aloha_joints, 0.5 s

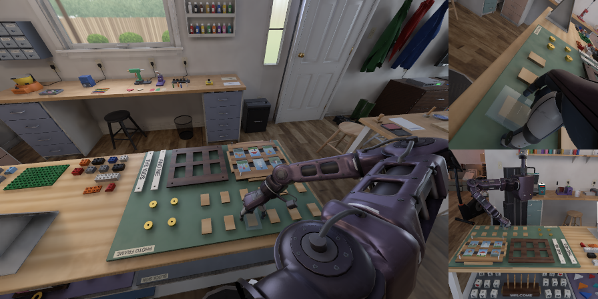R joints 62 102 -102 125 118 -35 -60, 243 -289 27, -17 11 -98, 55 83 0, 44, tips 13 1 105, 12 78 105, 5 37 62, -8 34 55, -18 33 50. Torso joints 635. Base. Camera 115 -57 564, 59 -48 -65, -63 -77 0
[1.076, 1.780, -1.775, 2.177, 2.060, -0.605, -1.040, 0.54, 0.013, 0.001, 0.105, 0.012, 0.078, 0.105, 0.005, 0.037, 0.062, -0.008, 0.034, 0.055, -0.018, 0.033, 0.050, 0.635, 0.000, 0.000, 0.000]

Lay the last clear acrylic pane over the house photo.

[1.076, 1.780, -1.774, 2.177, 2.060, -0.605, -1.040, 0.41, 0.013, 0.008, 0.105, 0.013, 0.068, 0.105, 0.005, 0.037, 0.062, -0.008, 0.034, 0.054, -0.018, 0.033, 0.049, 0.635, 0.000, 0.000, 0.000]
